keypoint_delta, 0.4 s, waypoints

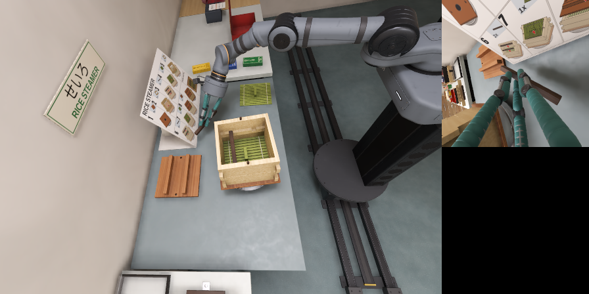R -194 719 570, -45 73 -51, -42 34 84, 17. Base. Camera 813, -13 85 51, 99 16 0

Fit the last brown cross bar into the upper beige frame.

R521359469530506494533504476 B500500500
